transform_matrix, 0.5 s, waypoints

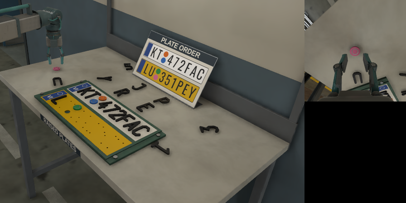R 674 212 41, 0 0 -100, 87 -49 0, 44. Camera -6 -1157 710, 61 60 -51, 73 -68 7
matrix: 0.495 0.869 -0.002 0.674 0.869 -0.495 -0.003 0.212 -0.003 0.000 -1.000 0.041; gripper: 0.044

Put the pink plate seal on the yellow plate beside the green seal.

matrix: 0.500 0.866 -0.001 0.675 0.866 -0.500 -0.004 0.215 -0.004 0.001 -1.000 0.008
